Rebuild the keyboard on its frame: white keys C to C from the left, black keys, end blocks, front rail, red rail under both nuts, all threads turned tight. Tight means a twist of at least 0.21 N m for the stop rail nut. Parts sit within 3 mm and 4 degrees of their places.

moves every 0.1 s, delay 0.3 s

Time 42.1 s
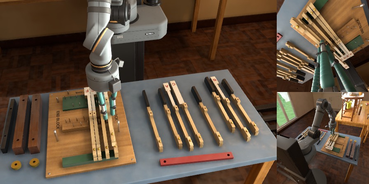C543 R470680419501600498402500481020e475565462

R478514495
R491515497
R498509499
R500503501
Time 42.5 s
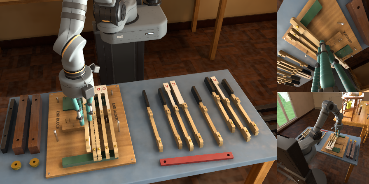C543 R453683415500600497402500481020e462569459

hold
hold
hold
R500501500
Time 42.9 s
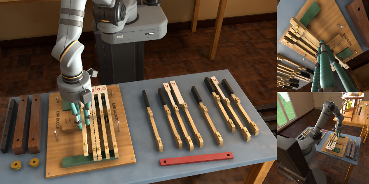C543 R451687415499600497402499481020e460571456

R500503500
R499504500
R500505500
R500506500
R500506500
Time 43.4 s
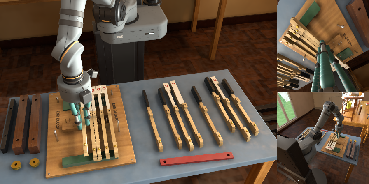C543 R450688415500600497402499481020e460572456

R500505500
R500505500
R500505500
R500506500
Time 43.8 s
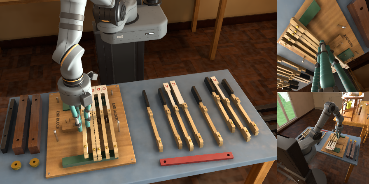C543 R450690414500600497402499481020e460573455

R500506500
R500504500500500500510
R500502500500500500506
hold
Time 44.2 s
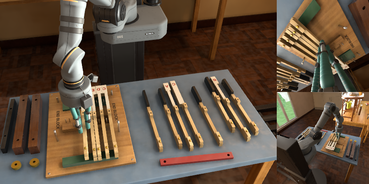C543 R450692414500600497402499481020e459574453

hold
hold
hold
R501487500
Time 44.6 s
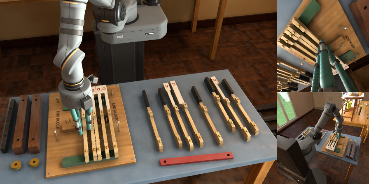C543 R450694414500600497402499481026e459575453

R505475501
R522476504
R540486508
R551494509501500500500
R554498509
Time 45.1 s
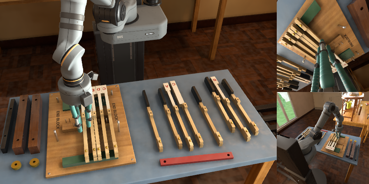C543 R451688414500600497402499481026e461572456

R555500510501500500500
R553500510
R554500510
R554500510501500499500
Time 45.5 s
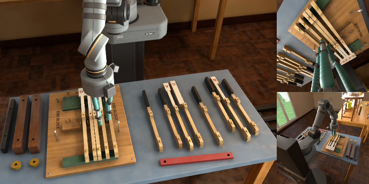C543 R471684418500600497402499481026e474567459

R554500510
R553500510501500500500
R554500510
R554500509
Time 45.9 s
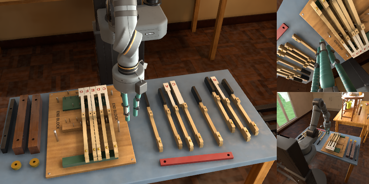C543 R495684423500600498402499481026e490566461

R553501509
R552503510501500499500
R544511508
R532519505
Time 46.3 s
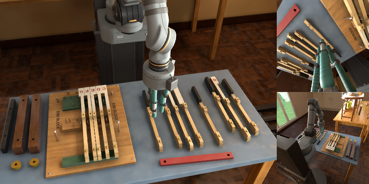C543 R519684427499600498402499481026e505566464

R518522503
R507519501
R500511500
R499503500
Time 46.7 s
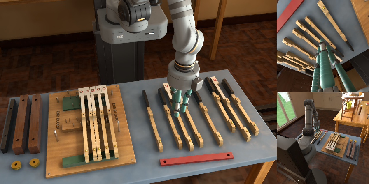C543 R538689431500600500402500481026e519570463

hold
hold
R500510500
R500519500
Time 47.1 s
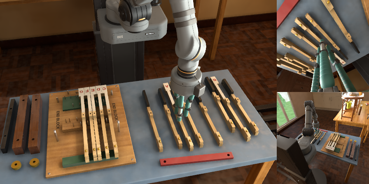C543 R540694431500600499402500481026e521573461

R500520500
R500515500
R499508500
R500503500
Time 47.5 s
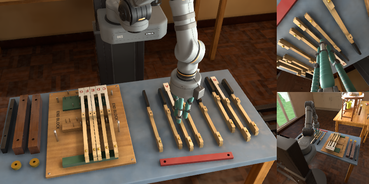C543 R540698431500600500402500481026e523576459

hold
R500500500500499501486
hold
R500500500500500500500
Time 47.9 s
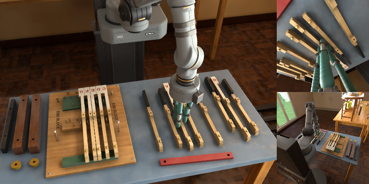C543 R540703431500600499402500481026e524579456

hold
hold
hold
hold
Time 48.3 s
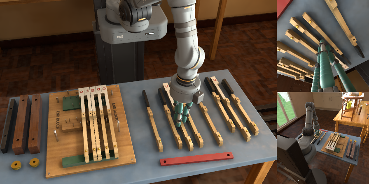C543 R540703431500600499402500480021e524579457

hold
R500488500
R500474500
R498462500
R493456499
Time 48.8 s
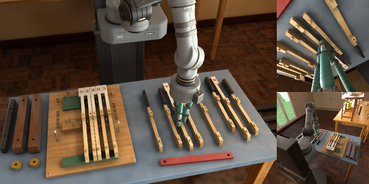C543 R540703431500600499402500481020e524579457

R479462496
R464473493
R455487491
R451496491500500500500
